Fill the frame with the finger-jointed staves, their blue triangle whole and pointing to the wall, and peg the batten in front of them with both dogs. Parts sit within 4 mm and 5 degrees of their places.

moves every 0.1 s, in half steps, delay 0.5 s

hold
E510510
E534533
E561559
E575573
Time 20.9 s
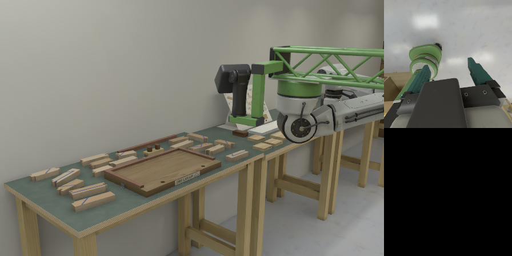C516 R650609651500600500559500581094e680562571

E566565
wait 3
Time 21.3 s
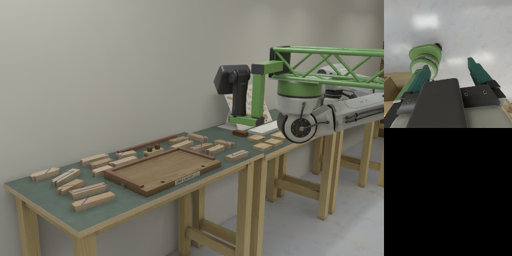C516 R650609651500600500559500581094e680562571

hold
hold
hold
hold
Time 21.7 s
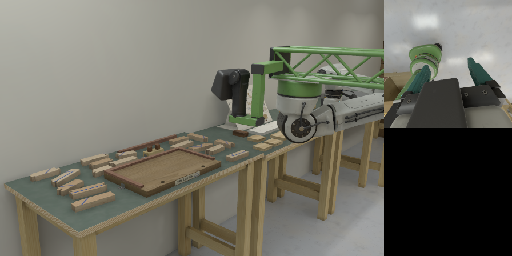C516 R650609651500600500559500581094e680563571

R500498500
R500488500e500488500
R500472500e500472500
R500458500e500460500
R500448500e500454500
R500446500e500452500
R500450500e500452500
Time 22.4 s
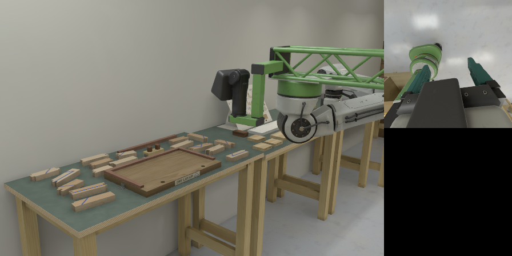C516 R650609651500600500559500581094e680562571

R500456500e500454500
R500454500e500454500
R500456500e500456500
R500456500e500458500
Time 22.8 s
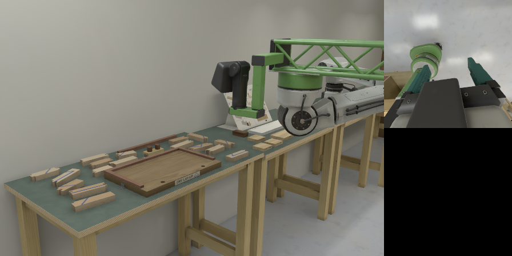C516 R650599651500600500559500581094e680552571

R500464500e500462500
R500476500e501470498
hold
hold
